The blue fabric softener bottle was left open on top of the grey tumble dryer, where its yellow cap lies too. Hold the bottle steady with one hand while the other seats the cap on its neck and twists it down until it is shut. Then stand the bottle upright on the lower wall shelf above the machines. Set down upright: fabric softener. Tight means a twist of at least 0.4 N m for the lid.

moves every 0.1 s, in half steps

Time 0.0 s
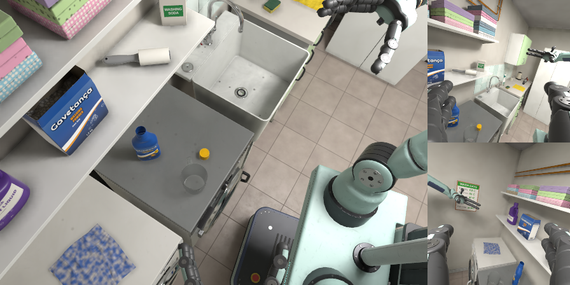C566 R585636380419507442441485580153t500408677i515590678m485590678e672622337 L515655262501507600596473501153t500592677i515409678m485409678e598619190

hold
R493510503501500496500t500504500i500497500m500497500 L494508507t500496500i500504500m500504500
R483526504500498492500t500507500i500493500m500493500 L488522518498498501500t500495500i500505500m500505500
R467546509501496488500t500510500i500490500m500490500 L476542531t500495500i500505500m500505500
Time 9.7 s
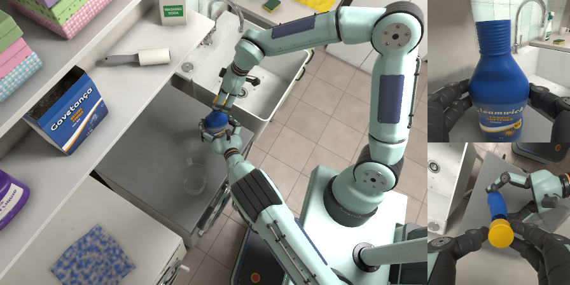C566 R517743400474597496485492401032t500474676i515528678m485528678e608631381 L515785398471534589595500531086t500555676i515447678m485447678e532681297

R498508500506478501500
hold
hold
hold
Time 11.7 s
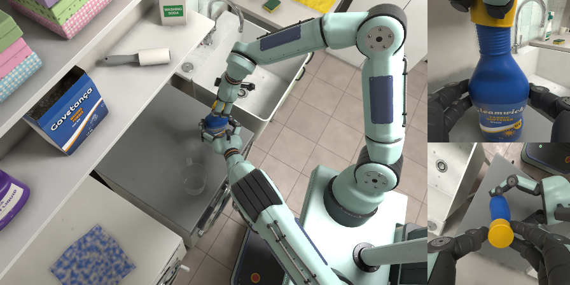C566 R516752400481598501494500400032t500473676i515528678m485528677e601634381 L515785398471534589595500531086t500555676i515447678m485447678e532681297

R490504500499500485500
R492506500501500480500
R494510499499500477500
R498510500499500479500
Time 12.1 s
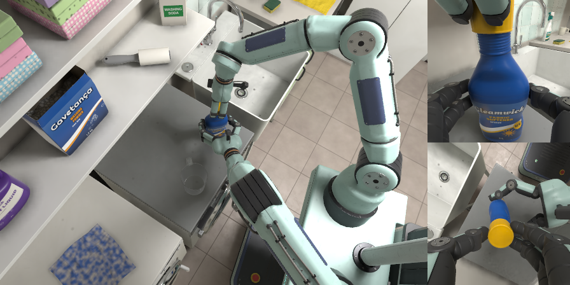C566 R514754400494600501494500400032t500473676i515528678m485528677e592638382 L515785398471535589595499531086t500555676i515447678m485447678e532681297

R500506500499500485500
hold
hold
R500498498
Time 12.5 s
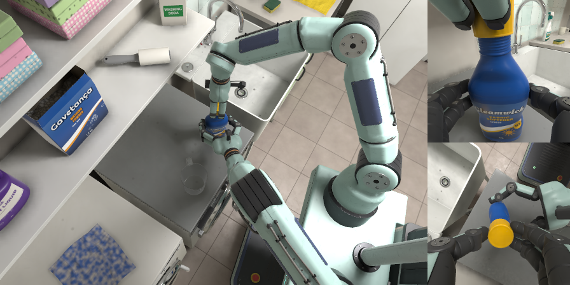C566 R515755400501600500494500400032t500473676i515528678m485528677e589640382 L515785398471534589595500531086t500555676i515447678m485447678e532681297

R500500498
R500506500
R500512500
R500516500
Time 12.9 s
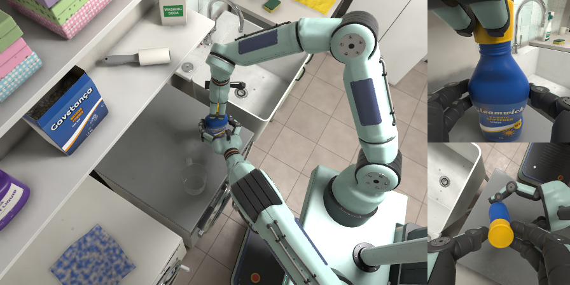C566 R514756400501600500494500400032t500473676i515528678m485528677e588640382 L515785398471534589595500531086t500555676i515447678m485447678e532681297

R502516499
R502512499
R500508500
R500506500
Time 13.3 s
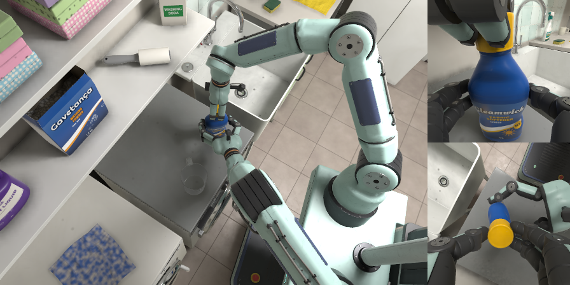C566 R514758400500600500494500400032t500473676i515528677m485527677e587641382 L515785398471534589595500531086t500555676i515447678m485447678e532681297

hold
hold
R502506500502524500500
R502506500502552500500
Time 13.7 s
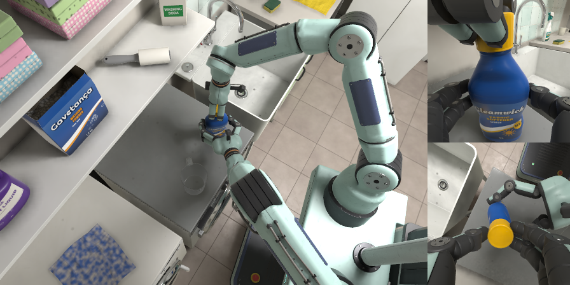C566 R515758400500600500488500401032t500473676i515528677m485527677e587641382 L515785398471534589595499531086t500555676i515447678m485447678e532681297

R502506499500574500500
R502506499500586500500
R502506499500592500500
R502506499500592500500
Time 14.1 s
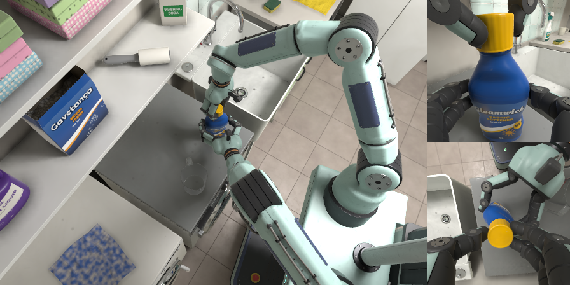C566 R515758400500600500428500431032t500473676i515528677m485527677e586640379 L515785398471534589595499531086t500555676i515447678m485447678e532681297

R502506499502592500500
R502506499502592499500
R503506497500592500500
R503506497500594500500
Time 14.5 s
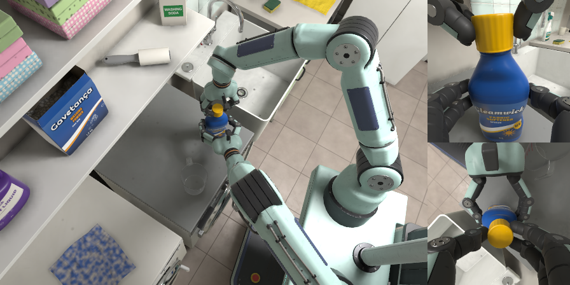C566 R515758399500600500402500482032t500473676i515528677m485527677e584638375 L515785398471534589595499531086t500555676i515447678m485447678e532681297

R503506497500596500500
R501506496500596500500
R499506498500598500500
R499506498500598500500
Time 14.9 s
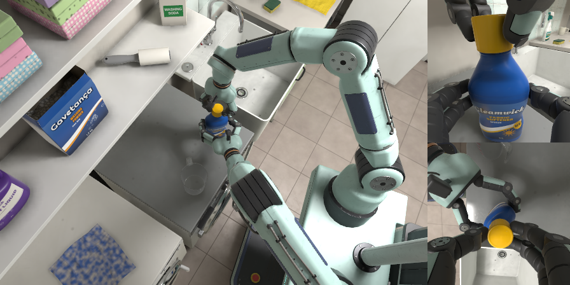C566 R515759399500600500418500558032t500473676i515528677m485527677e582637370 L515785398471534589595500531086t500555676i515447678m485447678e532681297

R499506496500598500500
R499506496500600500500
R499506498500602500500
R499506498500602500500
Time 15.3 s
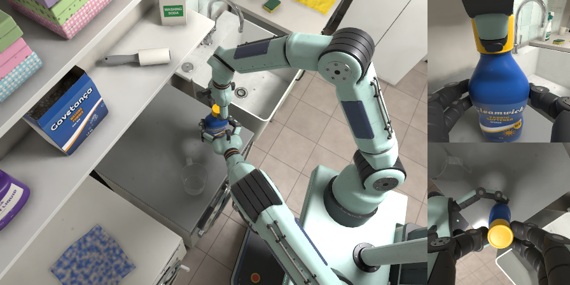C566 R515759399500600500478500598032t500473676i515528677m485527677e578636364 L515785398471534589595499531086t500555676i515447678m485447678e532681297

R499506498500602500500
R499506498500604500500
R496506499500606500500
R496506499500610500500
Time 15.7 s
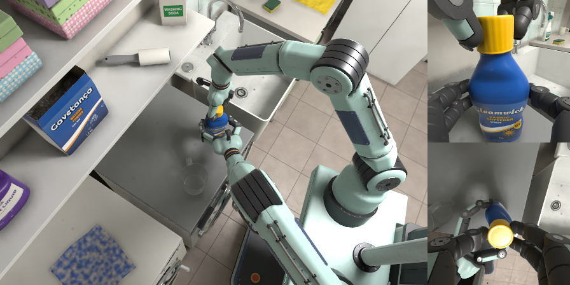C566 R515759398500600500543500590032t500473676i515528677m485527677e573637357 L515785398471534589595500531086t500555676i515447678m485447678e532681297

R498506500500612500500
R498506500500610500500
R498506501500600500500
R498506501500588500500
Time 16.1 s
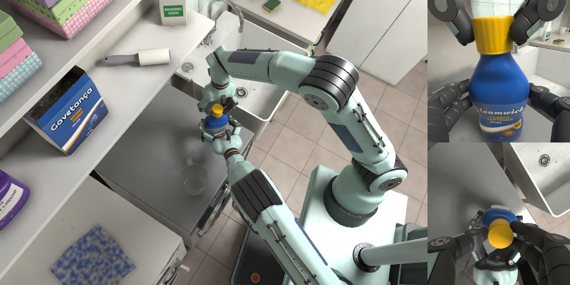C566 R514759399500600500594500533032t500473676i515528677m485527677e567639348 L515785398471534589595500531086t500555676i515447678m485447678e532681297

R498506500500572500500
R498506500500556500500
R500506500500542500500
R500506500500532500500
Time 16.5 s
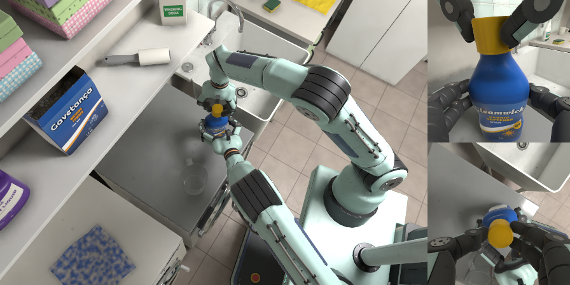C566 R514759399501600500599499488032t500473676i515528677m485527677e563641343 L515785398471534589595500531086t500555676i515447678m485447678e532681297

R500506500500520502500
hold
hold
R500504498t500519494i500484495m500484496
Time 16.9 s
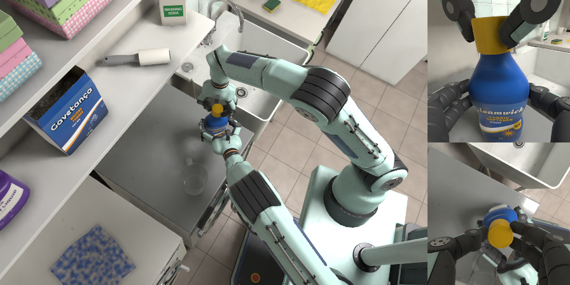C566 R514759399500600500599500484032t500473676i515527677m485528677e562642342 L515785398473534590596500529086t500555676i515447678m485447678e532681296

R500502498t500505499i500496499m500496499 L500496500501494502500
R500502498500506500500t500499500i500501500m500501500
L502496499500494500500
Ri500501500 L500496498
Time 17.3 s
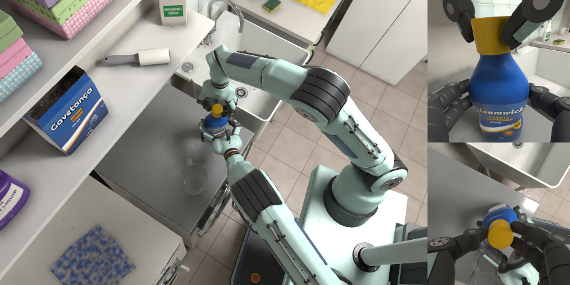C566 R514759399500600500599500483037t500471676i515529677m485530677e562642342 L515785398471534589595500531086t500555676i515447678m485447678e532681297

R500498498t500500499m500500499
R500480498t500497500i500504500m500503500
R505460497t500491499i500509500m500508500
R520438486505500505500t500486500i500512500m500511501
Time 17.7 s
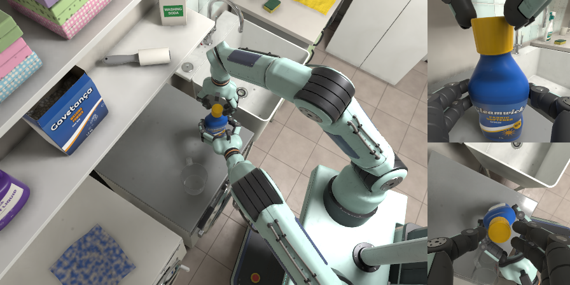C566 R515753399500600501598500482048t500465676i515535677m485535677e564640341 L515785398470534589595500532086t500555676i515447678m485447678e533681297

R538432476507500512500t500487501i500512501m500512501 L502494499
R553446467509500516500t500489501i500511501m500512501 L501482496
R561466465510500517500t500491500i500510500m500510500 L501468496
R562478463511500515500i500506500e595446473 L497460497
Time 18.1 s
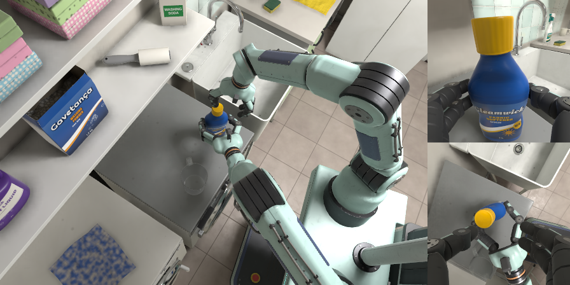C566 R524744393489599507598512483072t500452677i515546678m485547678e582626334 L515782398470534589595500532086t500555676i515447678m485447678e533678297

R556482464509500514500m500503500 L494456492
R550486471509500512500 L491452486
R548490472507500512500 L490452483500498500500e494462472
R546490470507500512500 L488448483
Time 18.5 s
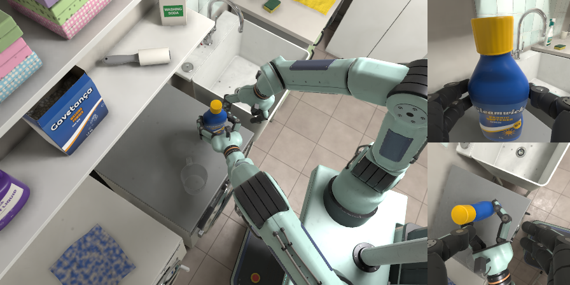C566 R536741386477596514595525484079t500449676i515549678m485550678e601618330 L513772395469534589594500533086t500555676i515447678m485447678e533671292

R546488472507500512500 L486444480500496500500
R546488472507500512500 L485438478500496500500
R543490473507500512500e556490462 L481436475500496500500
R538492476508500510500e548494462 L475424467500494500500
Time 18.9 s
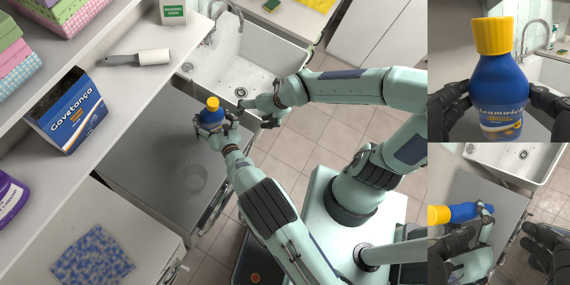C566 R544738381469593518593534485079t500449676i515549678m485550678e616615324 L509761391467535588594500535086t500555676i515447678m485447678e534660285

R532492479506502508500 L469412458500492500500
R522496487 L465404455500490502500
R509498496502500500500 L465404455500490500500
L463404455502492500500e530434439
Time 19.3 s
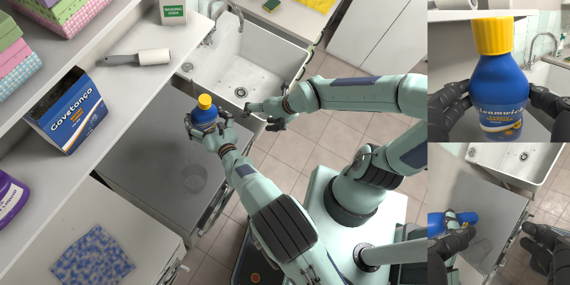C566 R549738378465591521592538486079t500449676i515549678m485550678e622614320 L501740381461535585591500542086t500555676i515447678m485447678e538645273

R498500500500500500500 L463404455502492500500e545434447
L465404455500490500500e558436452
L467404455500490500500e558442452
L465404455500490502500e555448449
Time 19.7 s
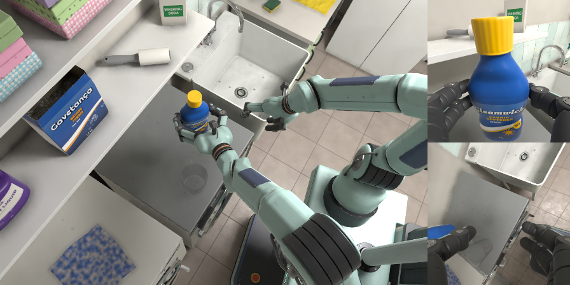C566 R548738378465591521592538486079t500449676i515549678m485550678e622614320 L493720371455534583588500548086t500555676i515447678m485447678e548632261

L463404455500490502500e551454448
L463404455500490500500e547460447
L465404457500490500500e543466446
L462402458500490500500e540472450
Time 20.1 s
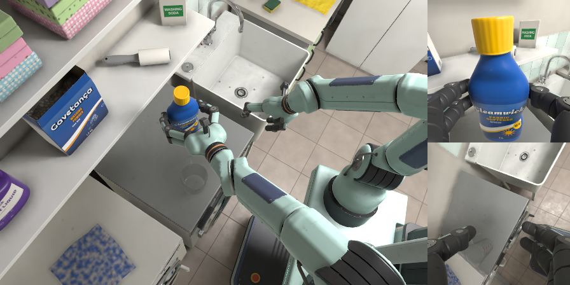C566 R548738378465591521592538486079t500449676i515549678m485550678e622614320 L485701362450534579584500553086t500555676i515447678m485447678e558623249

L459402464500490500500e539478458
L457400472500490502500e535482471
L455402479500490502500e531486482
L454408487502490500500e520492492
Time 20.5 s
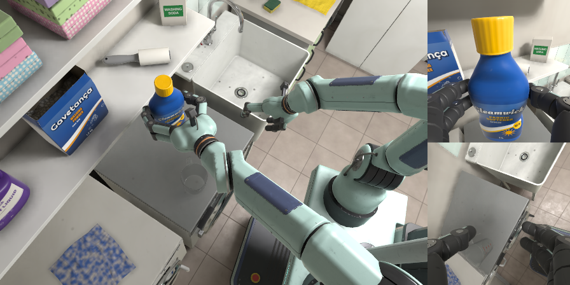C566 R548738378465591521592538486079t500449676i515549678m485550678e622614320 L476680356444535576581500559086t500555676i515447678m485447678e565619242

L456422496502492500500e508498500
L466444506500494502500
L474464515
L489482514
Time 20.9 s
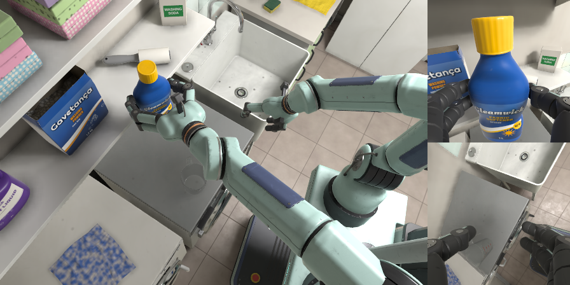C566 R548738378465591521592538486079t500449676i515549678m485550678e622614320 L468670358442535573578501562086t500555676i515447678m485447678e565619243

L497492505502500500500
hold
hold
hold
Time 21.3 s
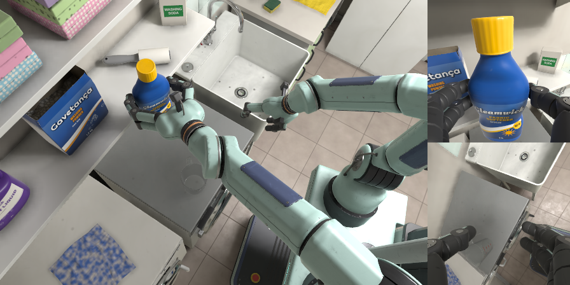C566 R548738378465591521592538486079t500449676i515549678m485550678e622614320 L468670358442534574578500562086t500555676i515447678m485447678e564619243

hold
L491496512
L479496528
L465500545
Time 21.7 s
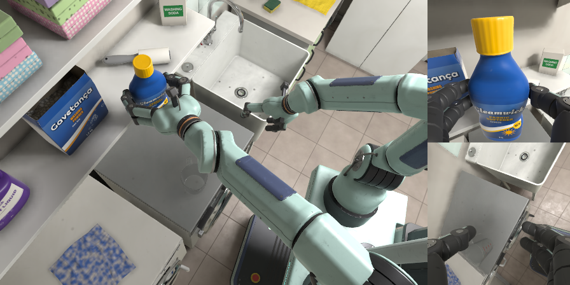C566 R548738378465591521592538486079t500449676i515549678m485550678e622614320 L466670361442534574578500562086t500555676i515447678m485447678e562620245

L459502554
L453498559502500500500
L453498561
L453500561
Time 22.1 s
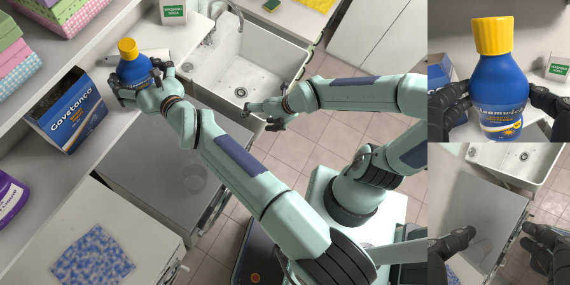C566 R548738378465591521591538486079t500449676i515549678m485550678e622614320 L455672376442534574578500562086t500555676i515447678m485447678e551628255

L455502559502500500500e438550537
L464506547e448544529
R502498499 L471510534e461536526
L480516524e480526524
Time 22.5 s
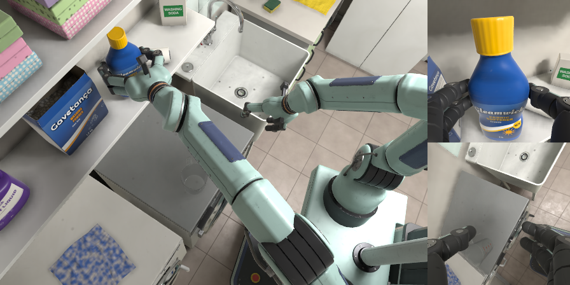C566 R548738378465591521592538486079t500449676i515549678m485550678e622614320 L447675385442534574578500562086t500555676i515447678m485447678e540637262

L491518514e491516521
L498514508e499508514
L500508502502500500500e502502509
Le501500504
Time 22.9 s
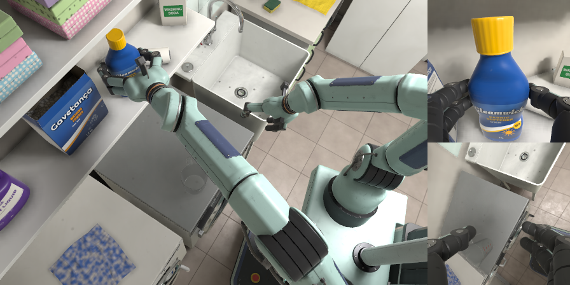C566 R548738378465591521592538486079t500449676i515549678m485550678e622614320 L446678387442533574578499562086t500555676i515447678m485447678e539640266

L502500499
hold
hold
Lt500476498i500522497m500522497
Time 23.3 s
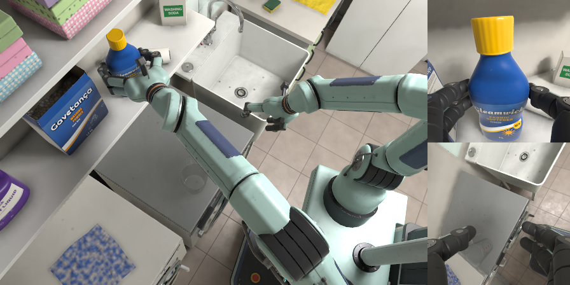C566 R549738378465591521592538486079t500449676i515549678m485550678e622614320 L446678387442533574578499562086t500555676i515447678m485447678e540640266

L503498497t500492500i500507500m500507500
Lt500501500i500499500m500499500
hold
Lt500499500
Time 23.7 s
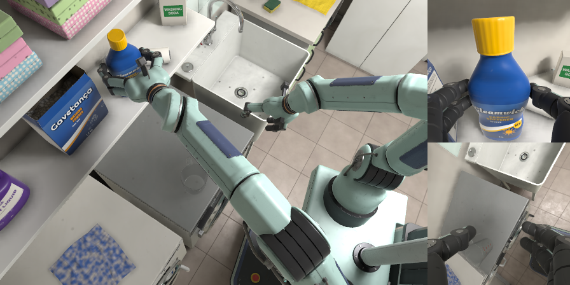C566 R549738378465591521592538486079t500449676i515549678m485550678e622614320 L446678387442533574578499562091t500558676i515445678m485444678e540639266

Lt500499500i500500501m500499500
Lt500501500i500498500m500498500
L501498496t500504500i500494500m500494500
L509498488t500509500i500490499m500490500
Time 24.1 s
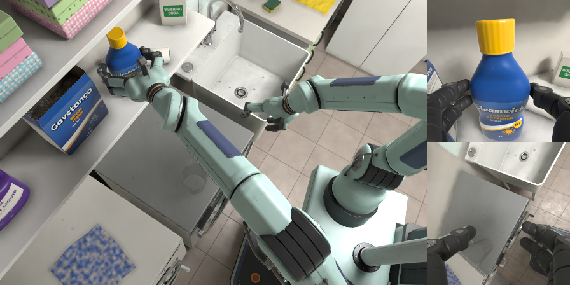C566 R549738378465591521592538486079t500449676i515549678m485550678e622614320 L446678387442533574578499562096t500561676i515442678m485442678e540639265

L518498477t500512500i500489500m500489500
L528496467t500511500i500491500m500492500
L534494459t500505500
L538492453t500500501i500498500
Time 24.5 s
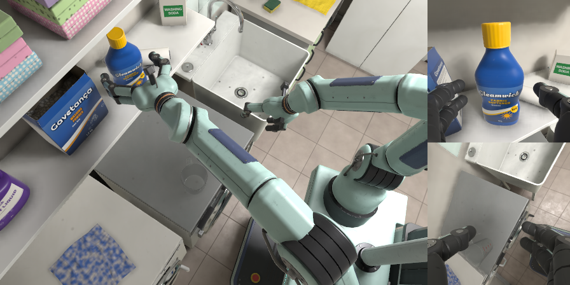C566 R549738378465591521592538486079t500449676i515549678m485550678e622614320 L452677380442533574578499562119t500573676i515431678m485431678e547633262

L538490449t500498501
L544488442t500499500
L549484438
L552480436
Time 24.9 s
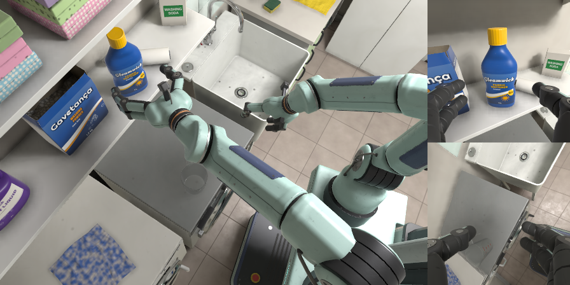C566 R549738378465591521592538486079t500449676i515549678m485550678e622614320 L462674366442533574578499562118t500571677i515431678m485431678e559624254

L551480440
L543484448e535474445
L535488457e524482450
L524492469e518488465
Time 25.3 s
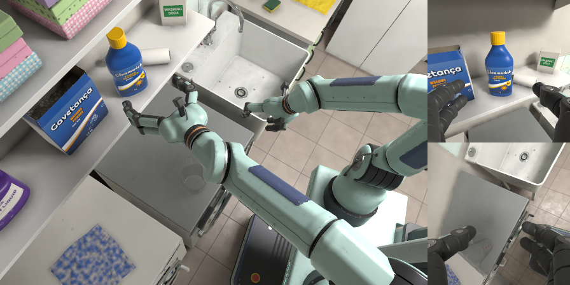C566 R549738378465591521592538486079t500449676i515549678m485550678e622614320 L471670355442533574578499562118t500571677i515431678m485431678e568618243

L519494482e513492478
L510496492e507496489
L503498497e501498496
hold
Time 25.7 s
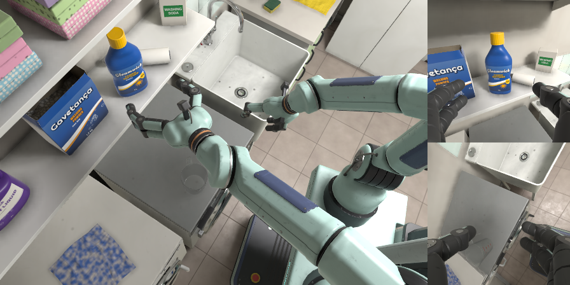C566 R549737378465591521592538486079t500449676i515549678m485550678e622614320 L473670354442533574578499562118t500571677i515431678m485431678e570617240

hold
hold
hold
hold
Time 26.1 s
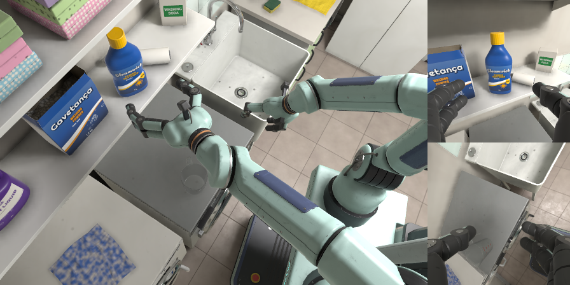C566 R549738378465591521592538486079t500449676i515549678m485550678e622614320 L472670354442533574578499562118t500571677i515431678m485431678e570617240

hold
hold
hold
hold
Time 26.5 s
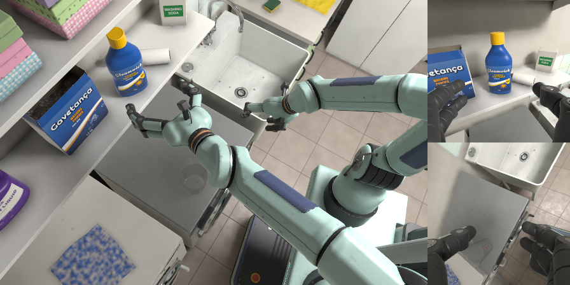C566 R549738378465591521592538486079t500449676i515549678m485550678e622614320 L472670354442533574578499562118t500571677i515431678m485431678e570617240

done
